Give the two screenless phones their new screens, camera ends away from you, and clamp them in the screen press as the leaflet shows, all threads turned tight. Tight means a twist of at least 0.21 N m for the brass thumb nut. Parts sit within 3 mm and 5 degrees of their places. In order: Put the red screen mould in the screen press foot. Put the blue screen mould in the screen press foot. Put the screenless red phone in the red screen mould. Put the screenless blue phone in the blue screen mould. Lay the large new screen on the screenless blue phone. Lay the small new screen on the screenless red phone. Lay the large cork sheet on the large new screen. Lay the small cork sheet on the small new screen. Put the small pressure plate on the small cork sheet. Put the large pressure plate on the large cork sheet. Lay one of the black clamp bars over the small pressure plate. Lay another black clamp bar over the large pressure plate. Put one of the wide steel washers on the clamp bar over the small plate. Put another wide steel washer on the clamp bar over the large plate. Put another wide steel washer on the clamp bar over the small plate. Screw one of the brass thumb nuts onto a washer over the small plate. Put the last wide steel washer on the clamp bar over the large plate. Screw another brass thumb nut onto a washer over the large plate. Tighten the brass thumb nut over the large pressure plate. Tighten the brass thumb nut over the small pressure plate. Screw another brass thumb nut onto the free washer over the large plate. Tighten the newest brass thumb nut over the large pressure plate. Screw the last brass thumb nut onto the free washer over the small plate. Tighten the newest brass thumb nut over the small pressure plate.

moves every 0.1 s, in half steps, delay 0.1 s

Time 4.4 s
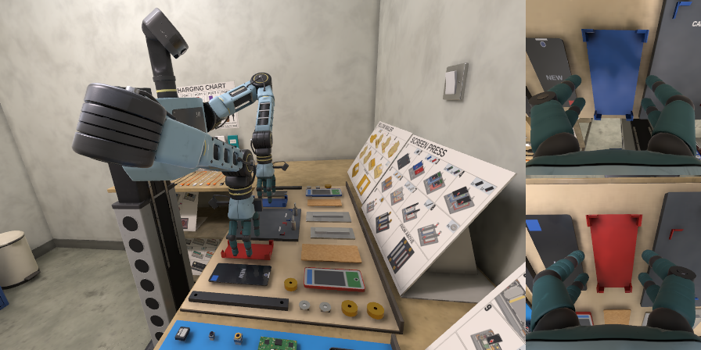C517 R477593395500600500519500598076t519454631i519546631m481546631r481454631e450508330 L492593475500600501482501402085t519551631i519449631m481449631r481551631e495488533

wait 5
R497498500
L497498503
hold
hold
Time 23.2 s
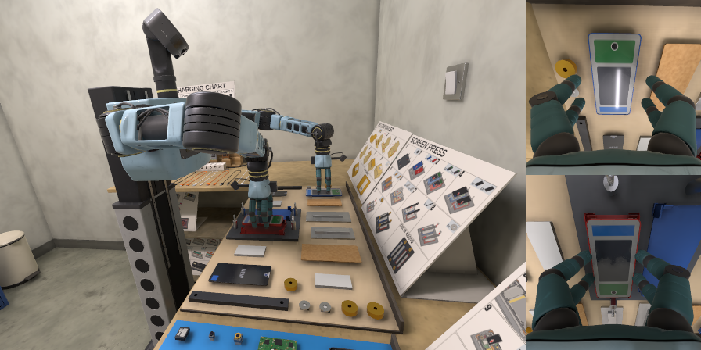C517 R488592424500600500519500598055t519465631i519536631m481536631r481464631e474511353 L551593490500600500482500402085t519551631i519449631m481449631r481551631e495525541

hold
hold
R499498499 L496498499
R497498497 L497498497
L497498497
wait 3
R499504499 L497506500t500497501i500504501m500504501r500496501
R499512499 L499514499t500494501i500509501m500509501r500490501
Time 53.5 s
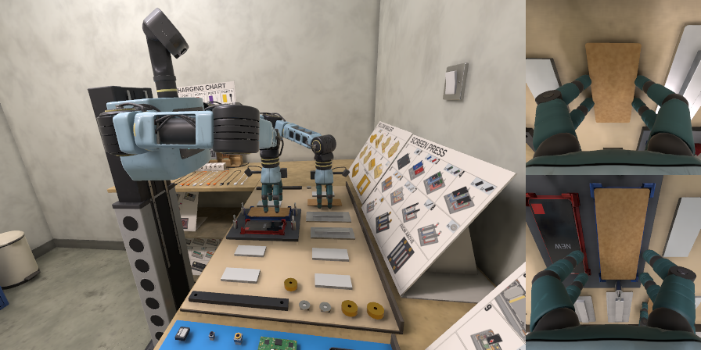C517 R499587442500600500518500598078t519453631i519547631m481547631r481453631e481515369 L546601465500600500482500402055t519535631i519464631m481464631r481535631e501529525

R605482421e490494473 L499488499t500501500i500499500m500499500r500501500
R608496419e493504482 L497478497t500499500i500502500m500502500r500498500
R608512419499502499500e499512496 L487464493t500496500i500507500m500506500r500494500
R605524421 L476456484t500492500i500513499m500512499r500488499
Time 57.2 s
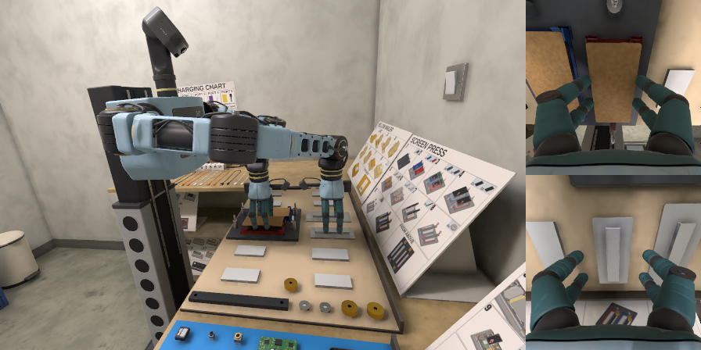C517 R540592413500600500519500598078t519453631i519547631m481547631r481453631e480520367 L488593423500600500481500402056t519536631i519464631m481464631r481536631e503532498

R499510501 L497506500
R499518501t500513500i500489500m500489500r500512500 L499510501i500508499m500508499
R499524499t500512500i500489500m500489500r500512500 L499514501r500492499
R499526499t500512500i500488500m500488500r500512500 L499514501i500507499m500507499
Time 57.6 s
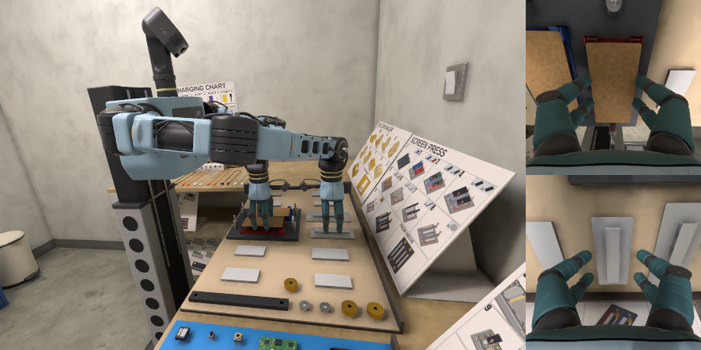C517 R540594413500600500519500598056t519465631i519538631m481538631r481463631e480521368 L488594423500600500482500402056t519536631i519464631m481464631r481536631e503532498

R499522499t500505500i500488500m500488500r500512500 L499512501t500496500m500506500r500493500
R499518501t500505500i500494500m500494500r500506500 L499510501
Ri500495499m500494499r500504499
R499506501t500504499i500495498m500495498r500505498 L499504501
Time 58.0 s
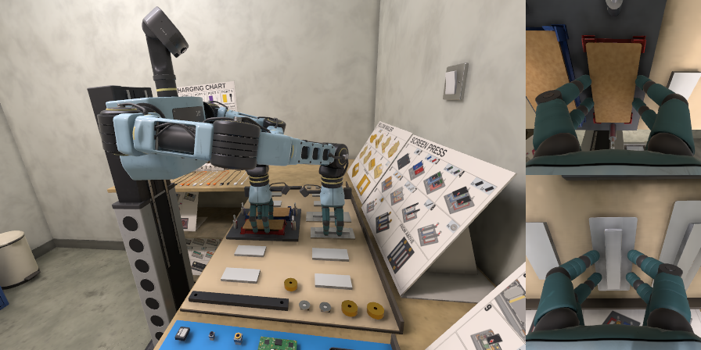C517 R540598412500600500519500598034t519475631i519525631m481526632r481476631e480523369 L488597423500600500481500402056t519536631i519464631m481464631r481536631e502533498

R497502500t500500501i500499500m500499500r500501500 Lt500495499m500508499r500492498
Rt500503499i500495499m500495499r500506499
Rt500499501i500501501m500501501r500499501
Rt500499500i500500501m500500501
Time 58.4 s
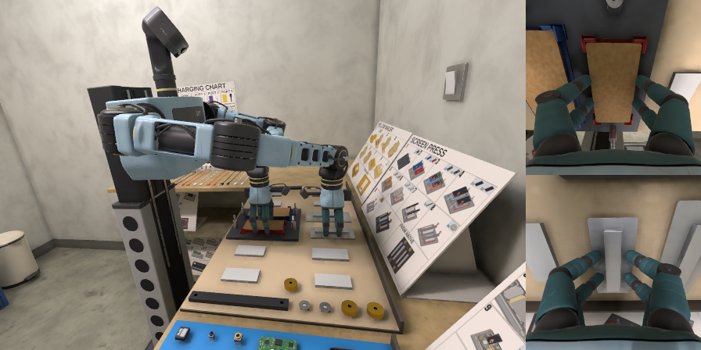C517 R540599412500600500519500598029t519478631i519523631m481523631r481478631e480523369 L488597423500600500481500402056t519536631i519464631m481464631r481536631e502533498

R499498501t500499501 Lt500496500m500507500r500493500
Rt500505500i500495500m500495500r500504500 Lt500498500i500503500m500503500r500497500
R499502501t500505500r500505500 L499496501t500499500i500499500m500501500r500499500
Rt500506500i500494500m500494500r500505500 L499492501t500502500i500498500m500498500r500502500
Rt500505500i500495500m500495500r500505500 L499482501t500504500i500496500m500496500r500504500
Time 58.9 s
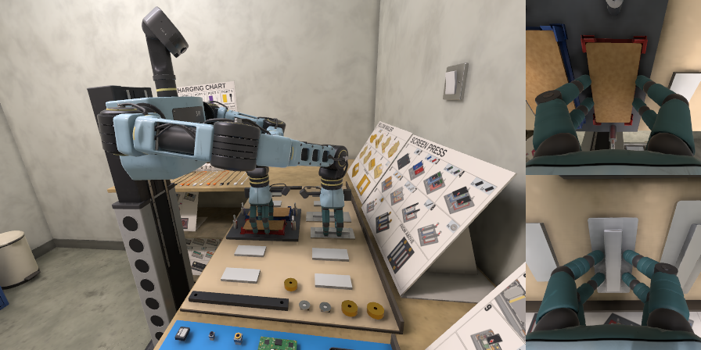C517 R540599412500600500519500598022t519481631i519519631m481519631r481481631e480523369 L488597423500600500481500402058t519536631i519463631m481463631r481537631e502533498

Rt500501500i500499500m500499500r500502500 L500476508t500506500i500495500m500495500r500506500
Rt500503498i500495498m500495498r500505498 L503470520i500496500
Rt500506497i500490496m500490496r500510496 L507474541r500503500
Rt500509497i500486495m500486495r500514495 L511478562m500499500
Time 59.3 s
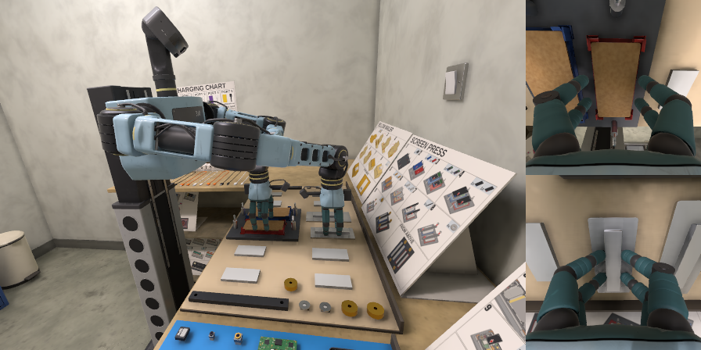C517 R540599412500600500519500598019t519483631i519518631m481517631r481482631e480523369 L489593425500600500482500402067t519542631i519458631m481459631r481542631e503531501

R497498500r500513495 L515484586
R497488500 L519490608
R497478500 L521496620
R499466501 L521500626
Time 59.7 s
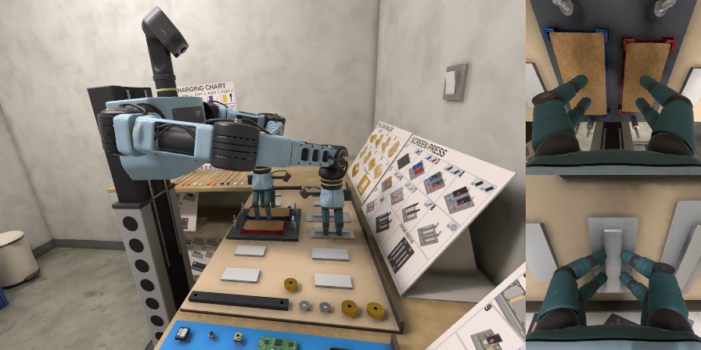C517 R540599412500600500519500598017t519483631i519517631m481517631r481483631e480523369 L491590437500600499481499402068t519542631i519458631m481458631r481542631e503529513

R497460500e503476497 L521504626
R497454500 L521506626
R490452501 L521508617
R479450504 L519508605
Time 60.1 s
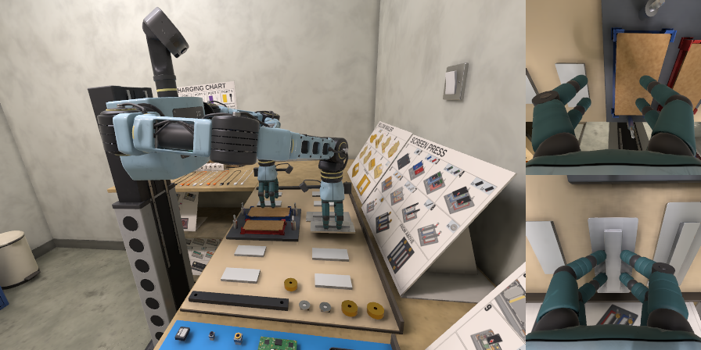C517 R540593412500600500519500598017t519483631i519517631m481517631r481483631e480520367 L495591459500600499481499402068t519542631i519458631m481458631r481542631e498527535

R459454507 L514508582
R438456511 L508506559
R415462517 L503504537
R397468521e478474455 L501502518e490496513
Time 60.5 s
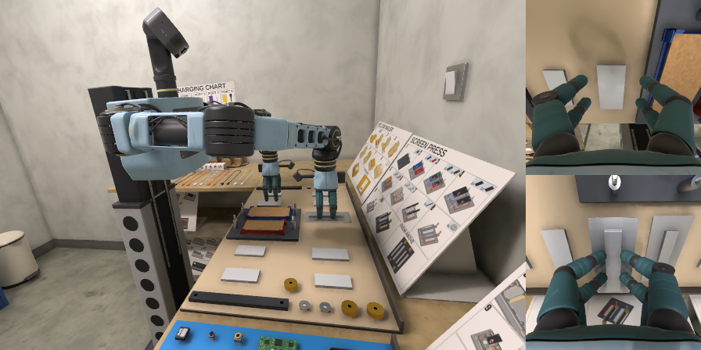C517 R533584414500600500519500598017t519483631i519517631m481517631r481483631e478514360 L498592475500600499481499402068t519542631i519458631m481458631r481542631e488525551

R385476523e476476456 Le500492503
R380482523e476480459
R377492523e482492470
R375498525e485498476
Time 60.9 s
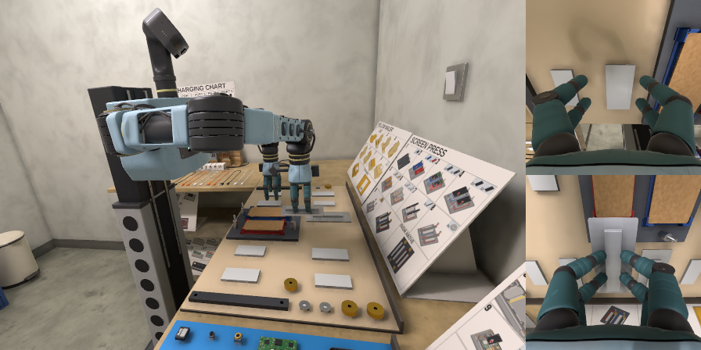C517 R516580418501600500519500598017t519483631i519517631m481517631r481483631e475511355 L499592477500600500482500402068t519542631i519458631m481458631r481542631e487524551

R382508523e489498483
R397518521
R418528517
R441538511
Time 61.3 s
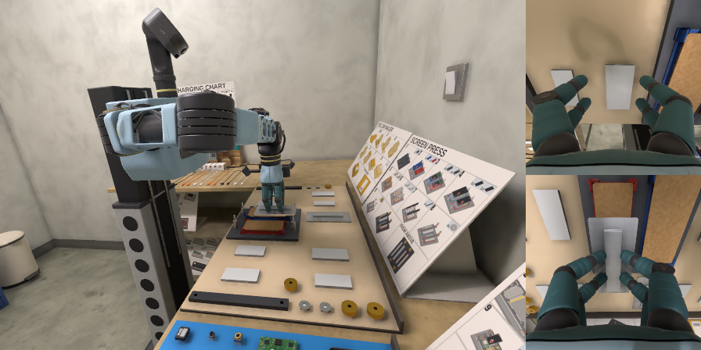C517 R497581422501600500519500598017t519483631i519517631m481517631r481483631e472510351 L498592477500600500482500402068t519542631i519458631m481458631r481542631e487523551

R462540507
R480540503
R490530501
R496518501
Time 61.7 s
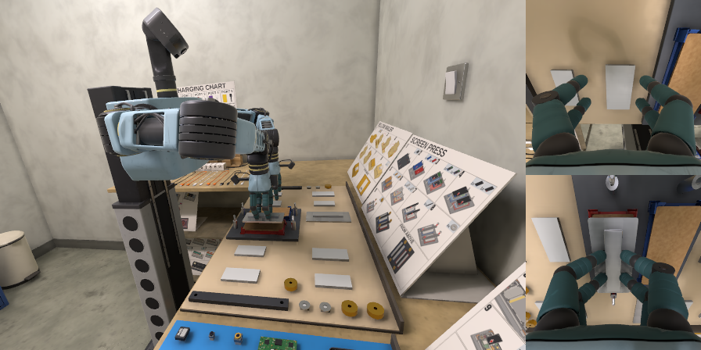C517 R489588423500600500519500598017t519483631i519517631m481517631r481483631e472514351 L499592477500600500482500402068t519542631i519458631m481458631r481542631e487523551

hold
hold
hold
R499500499 L509490489t500494500i500506500m500506500r500493500
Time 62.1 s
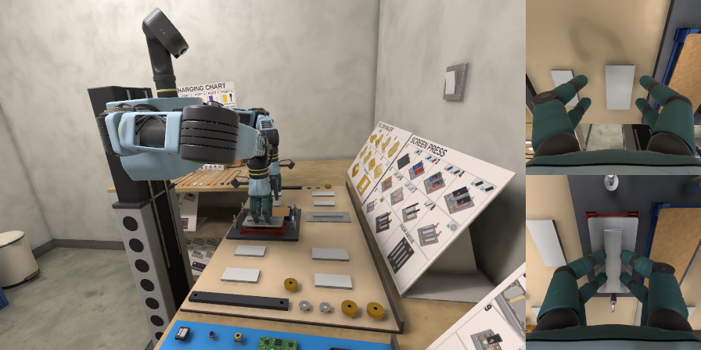C517 R489591423500600500519500598017t519483631i519517631m481517631r481483631e473515352 L499592477500600500482500402068t519542631i519458631m481458631r481542631e487523551

R499504499 L523480477t500487500i500512500m500512500r500487500
R499508499 L543470461i500512500m500512500
R499510499 L561466445t500488500i500512500m500512500r500488500
R499510499 L580464430t500496500i500505500m500505500r500496500
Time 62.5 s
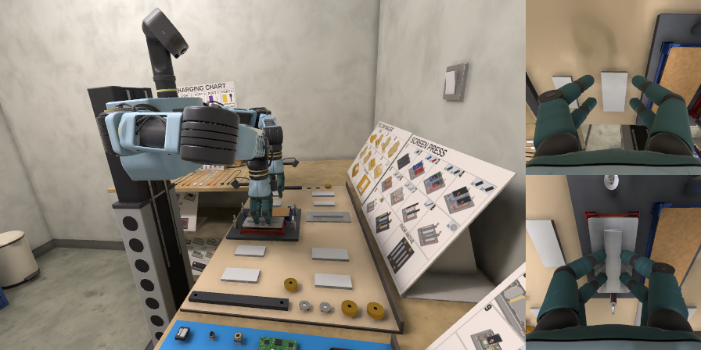C517 R489592423500600500519500598017t519483631i519517631m481517631r481483631e473516352 L505588472500600500481500402044t519530631i519469631m481470631r481530631e492523546

R499508499 L591468418t500496499i500506499m500506498r500494499
L599476413t500496500i500504500m500505500r500496500
L602486410i500505500m500505500r500496500
R497500500 L602502410t500499501i500501501m500500501r500499501
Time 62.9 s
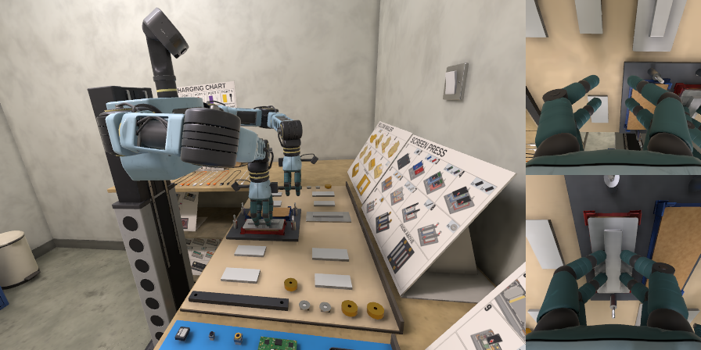C517 R489593423500600500519500598017t519483631i519517631m481517631r481483631e473517352 L522584457499600501482500402033t519524631i519475631m481476631r481525631e501522530

L599516413t500497499i500505499m500505499r500495499
L590528420t500499500i500502500m500501500r500498500
L577534433499500496500t500497499i500505499m500505499r500496499
L555536451t500501500i500499500m500499500r500501500
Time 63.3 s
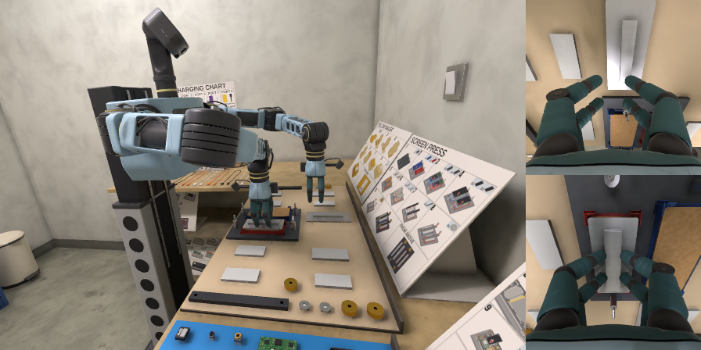C517 R489593423500600500519500598017t519483631i519517631m481517631r481483631e473517352 L538588443498600501481500402028t519523631i519478631m481478631r481522630e505524511

L538532468t500498500i500504499m500505499r500496499
L520522483t500500501i500499501m500499501r500501501
Lt500500501
L501502499i500498501m500497501
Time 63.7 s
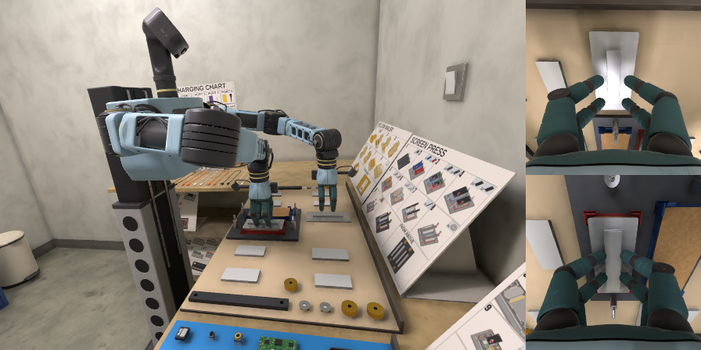C517 R489593423500600500519500598017t519483631i519517631m481517631r481483631e473517352 L543592439500600500481500402026t519522631i519479631m481480631r481521630e505526504

hold
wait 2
R497498500t500507498i500488496m500489496r500511496 L499506501
R497496500t500503499i500495498m500495498r500505498 L499514501
R497488500t500499500i500501500m500501500r500499500 L499522501
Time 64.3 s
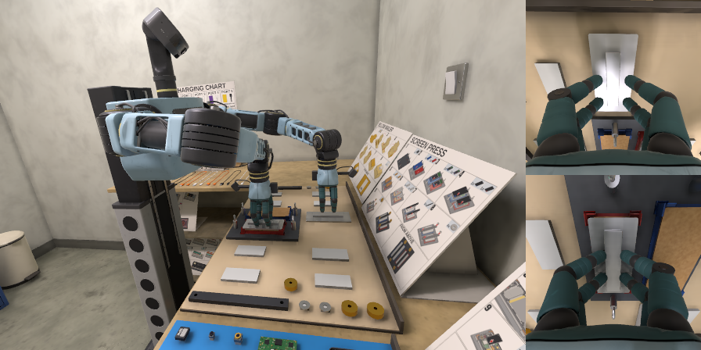C517 R489593423500600500519500598017t519483631i519517631m481517631r481483631e473517352 L543593439500600500481500402028t519523631i519478631m481477631r481522631e505527504

R499480499t500497500i500503500m500503500r500497500 L499526501
R497474489t500496500i500504500m500504500r500496500 L499526501
R493472473t500496500i500504500m500504500 L497522500
R486478452t500497500m500503500r500497500 L497516500
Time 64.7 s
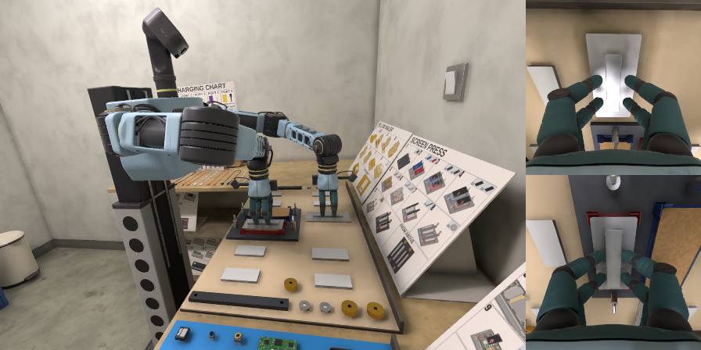C517 R489591423500600500519500598022t519481631i519519631m481519631r481481631e472515351 L543597439500600500481500402028t519523631i519478631m481477631r481522631e504528503

R479484431i500502500m500502500 L497508500
R475490409e430486426
R472496395e413486418
R471502388
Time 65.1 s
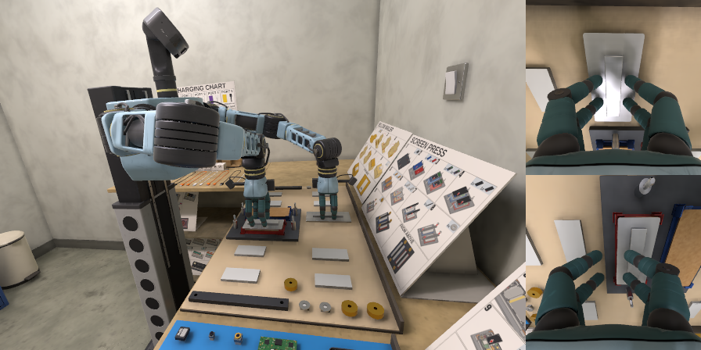C517 R486587412500600500519500598028t519478631i519522631m481522631r481478631e464513341 L543599439500600500481500402028t519523631i519478631m481477631r481522631e504529503

R469506387 L499500501
R468508385
R469510384
R469512384
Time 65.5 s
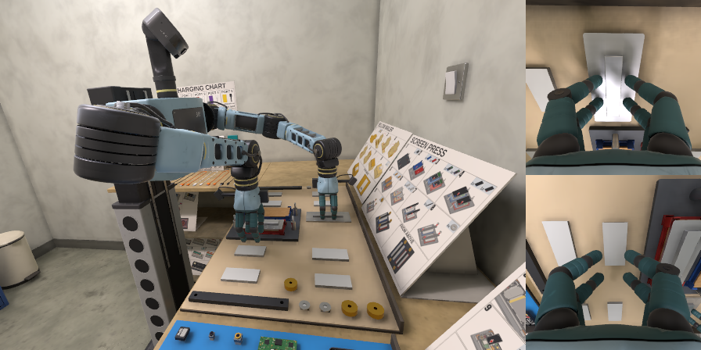C517 R481588393500600501519499598029t519478631i519522631m481522631r481478631e445513328 L543599439500600500481500402028t519523631i519478631m481477631r481522631e504529503

R471514385
R469514384
R469514387
R472512398
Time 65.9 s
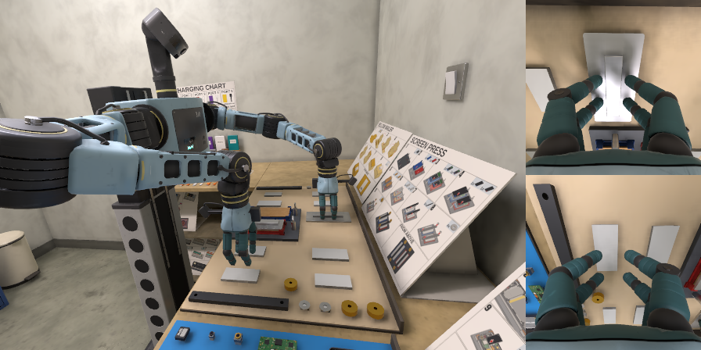C517 R476590373500600501519499598029t519478631i519522631m481522631r481478631e423515321 L543599438500600500481500402028t519523631i519478631m481477631r481522631e504529503

R476512414 Lm500500499
R483510435
R489508455
R493504476
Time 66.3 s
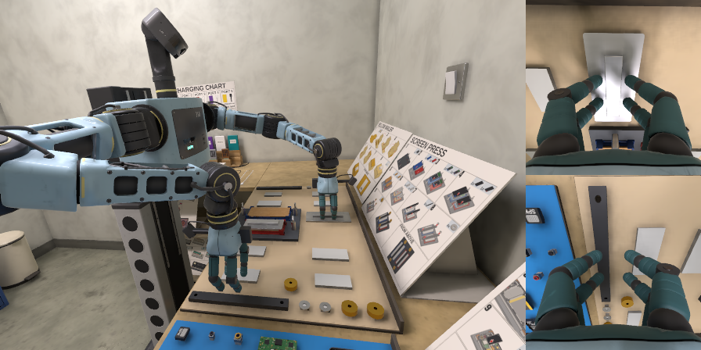C517 R472593356500600501519499598029t519478631i519522631m481522631r481478631e406516321 L543599438500600500481500402028t519522631i519478631m481478631r481522631e504529503

Lm500500501
hold
hold
Lr500501499
hold
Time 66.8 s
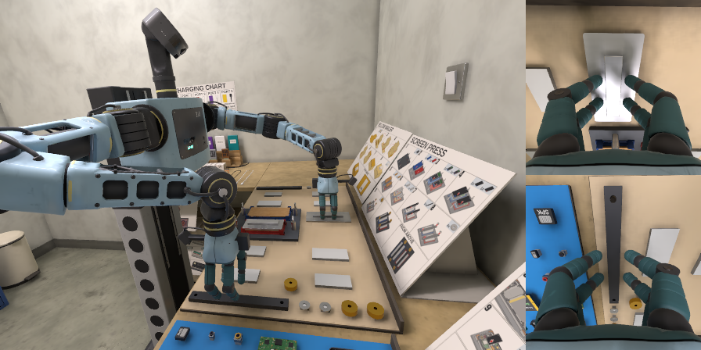C517 R471593353500600500519500598029t519478631i519522631m481522631r481478631e405516322 L543599439500600500481500402028t519522631i519478631m481478631r481522631e504529503

hold
R500498503 Lr500500501
Lr500500501
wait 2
R499506501 L499502501t500494500i500505500m500505500r500495500
R497514503
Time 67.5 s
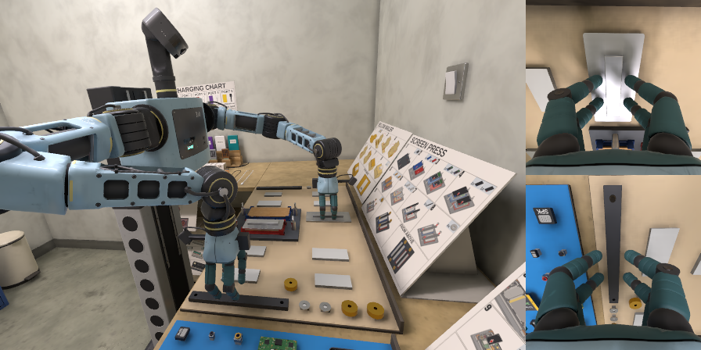C517 R472593353500600500519500598029t519478631i519522631m481522631r481478631e405516322 L543599438500600500481500402028t519522631i519478631m481478631r481523631e504529503

R497524503 Lt500494500i500505500m500506500r500494500
R497528503 Lt500494500i500505500m500506500r500495500
R499526501 Lt500499500i500501500m500506500r500495500
R499522501 Lt500497499i500504499m500504499r500497499
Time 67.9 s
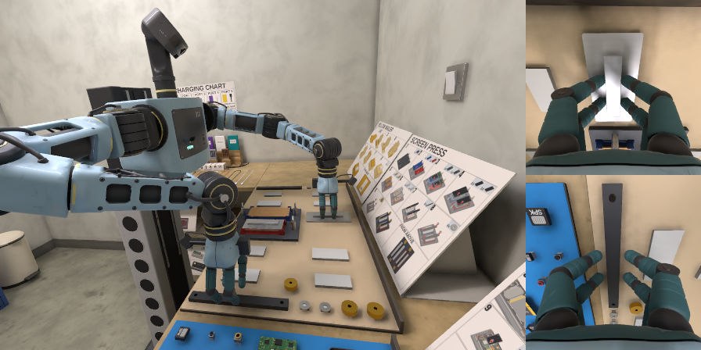C517 R471597353500600500519500598029t519478631i519522631m481522631r481478631e407517321 L543599438500600500481500402019t519517632i519482632m481482632r481518632e504529503

R499516501 Lt500494498i500510497m500508497r500492497
R499510501 Lt500491496i500515494m500513494r500487494
L497494503500500500500t500490496m500513494r500486494
L497482503m500513495r500487495
